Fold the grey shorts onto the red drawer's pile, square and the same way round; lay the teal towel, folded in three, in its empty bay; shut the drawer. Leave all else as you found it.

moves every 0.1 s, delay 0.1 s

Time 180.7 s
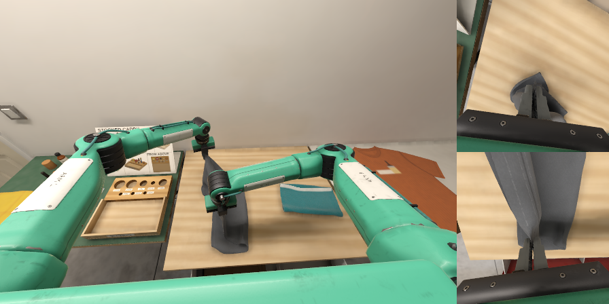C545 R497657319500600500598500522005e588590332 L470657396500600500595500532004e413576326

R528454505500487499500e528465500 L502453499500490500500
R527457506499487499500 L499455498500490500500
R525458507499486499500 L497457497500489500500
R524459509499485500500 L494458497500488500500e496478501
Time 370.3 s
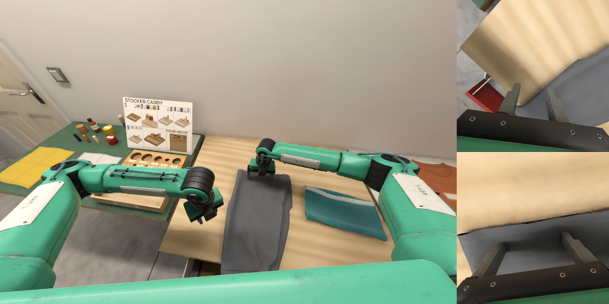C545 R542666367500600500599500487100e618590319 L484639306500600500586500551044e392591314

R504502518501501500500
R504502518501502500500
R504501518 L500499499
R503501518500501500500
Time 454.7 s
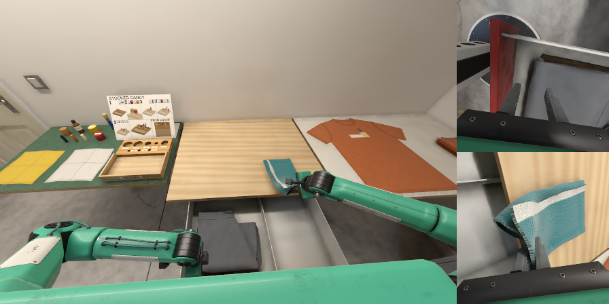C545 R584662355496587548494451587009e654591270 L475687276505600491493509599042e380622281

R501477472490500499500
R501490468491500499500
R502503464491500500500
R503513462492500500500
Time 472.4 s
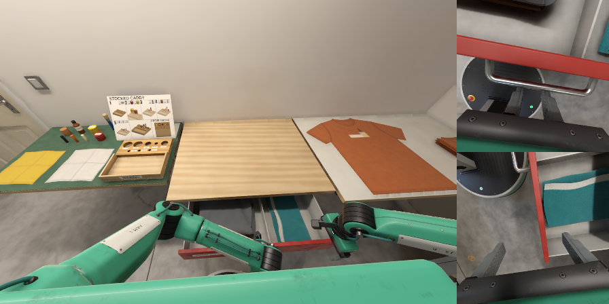C545 R594665295500600500492500600100e663565253 L536707283500600508600500507030e449630302

L496499542505500500500
L496499541505501500500
L496499540505500501500
L496499539505500501500
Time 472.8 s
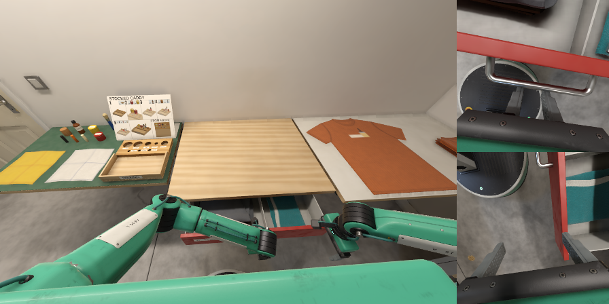C545 R594665294500600500492500600100e663565253 L535707298500599513600499507030e447626306

L496498537504500500500
L497498535504500500500
L497498533504500500500
L497498532504500501500
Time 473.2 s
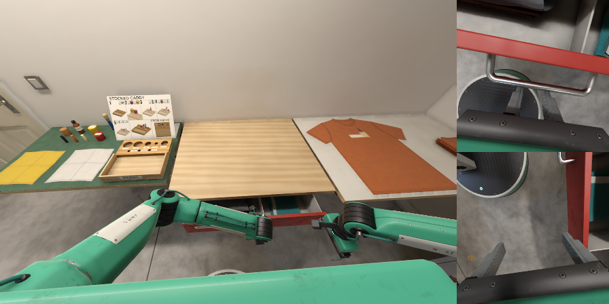C545 R594665294500600500492500600100e663565253 L534707312499598517600499507030e446623309

L497498530504500501500
L497498529504500500500
L497498526504501500500
L497498523
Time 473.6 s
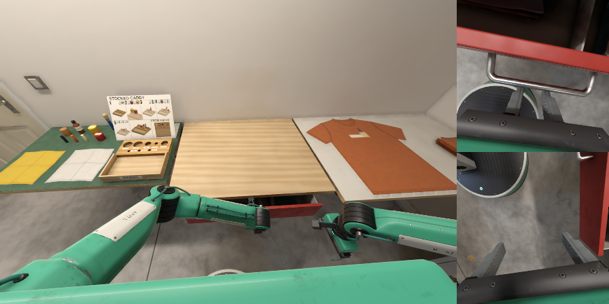C545 R594665294500600500492500600100e663565252 L533707324499598521600500507030e447620311

L497497519
L498497517502500500500
L498497516503500500500
L498497514
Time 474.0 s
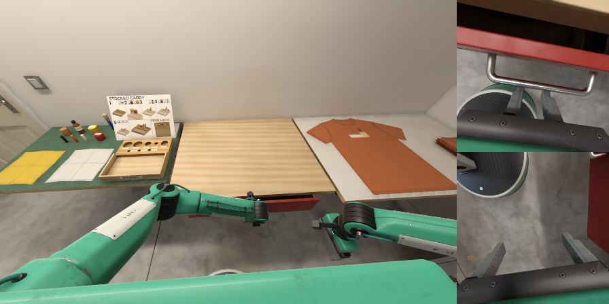C545 R594665294500600500492500600100e663565252 L533707331499597523600499507030e447619312

L498498512
L498498510
hold
hold
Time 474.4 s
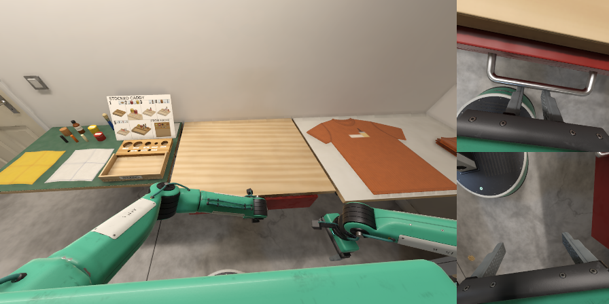C545 R594665294500600500492500600100e663565252 L532708336499597525600499507030e447618312

hold
L498498506
L498497509
L498497512e504494504
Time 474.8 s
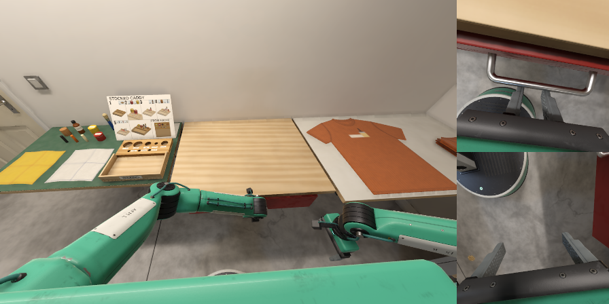C545 R594665294500600500492500600100e663565252 L532707337499597525600499507030e447618312

L498497511
L498498510
L498498509
hold
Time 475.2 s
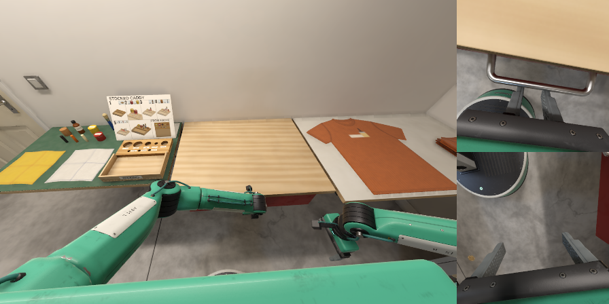C545 R594665294500600500492500600100e663565252 L532708340499597525600499507030e448617313

hold
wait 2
L498498505
L498498506
L498498507
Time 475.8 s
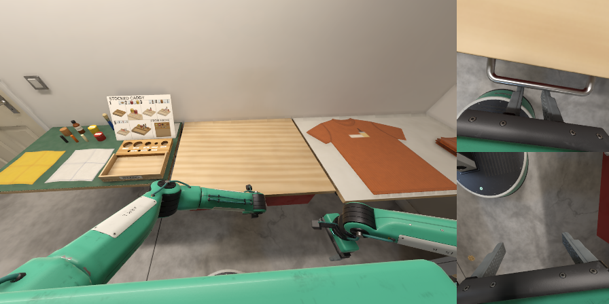C545 R594665294500600500492500600100e663565253 L532708341499597524600499507030e448616314

hold
hold
L498498508
L498498510
L498498511
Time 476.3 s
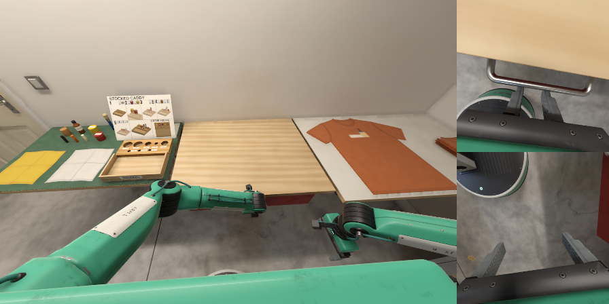C545 R594665295500600500492500600100e663565253 L532708341499597524600499507031e448616314

L498498512
L498498513
hold
hold
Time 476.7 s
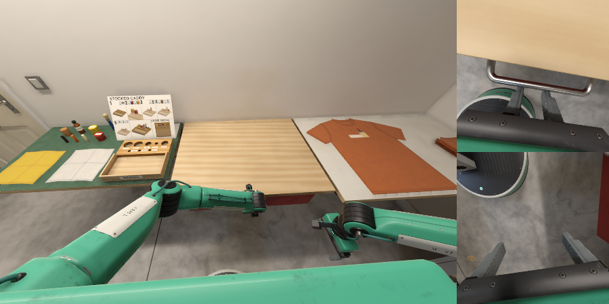C545 R594665295500600500492500600100e663565253 L532708342499597523600499507031e449617314

L498498506
L499498498504501501503
L499497487
L499495475502500500518
L496489463500500499500
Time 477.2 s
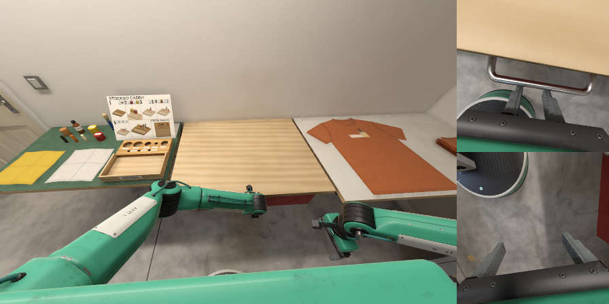C545 R594665294500600500492500600100e663565252 L532707339498597525600500507034e448617313

L491482457499500500517
L486477457499500500500
L484475460499500500510
L482475464498499500500e481495504
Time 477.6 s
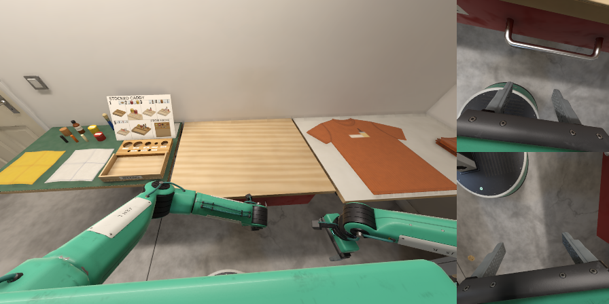C545 R594665294500600500492500600100e663565252 L529701323499597525600499507069e442617313

L479474467498498500510
L476472469497497500500
L474471470497497500509
L471470472497497500500
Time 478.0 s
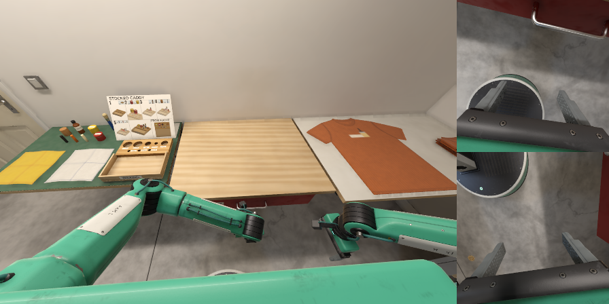C545 R594665294500600500492500600100e663565252 L521690309499597522600499509089e432615314

L469469474497497500510
L466467477497497500500
L466469480498497500500
L477480488
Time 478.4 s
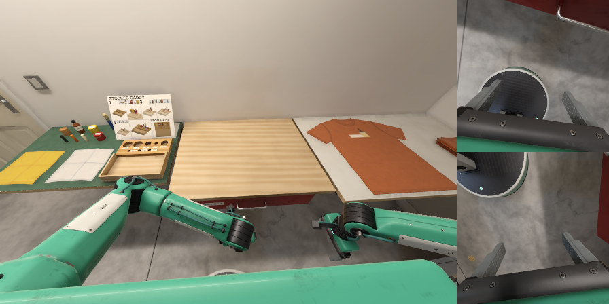C545 R594665294500600500492500600100e663565252 L508677298499598518599499514108e421612314

L491492495499499501500
hold
hold
hold
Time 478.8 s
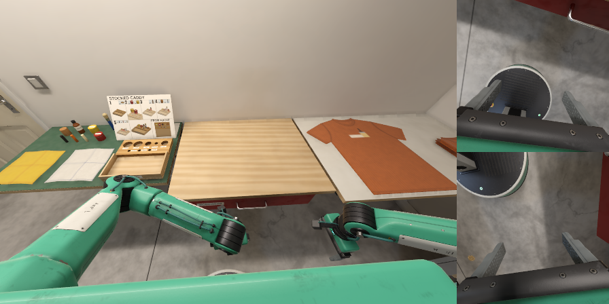C545 R594665294500600500492500600100e664565252 L503672295498598517599500516108e416611314

hold
hold
hold
hold
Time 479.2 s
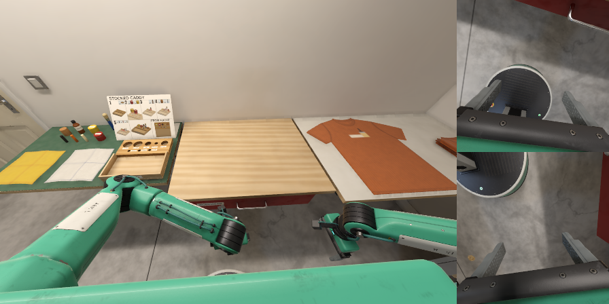C545 R594665294500600500492500600100e664565252 L503672295498599517599500516108e416611314

hold
hold
hold
hold
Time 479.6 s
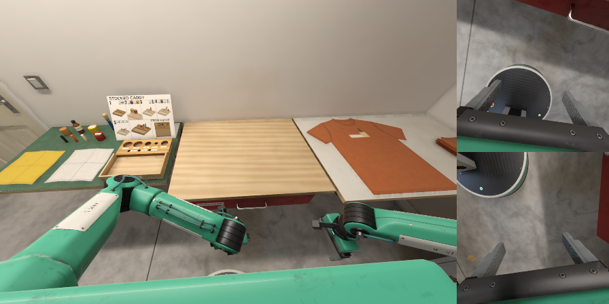C545 R594665294500600500492500600100e663565252 L503672295497599517599500516108e416611314

hold
hold
hold
hold
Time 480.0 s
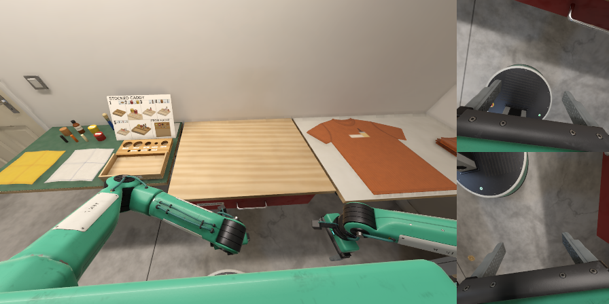C545 R594665294500600500492500600100e663565252 L503672295498599517599500516108e416611314

done
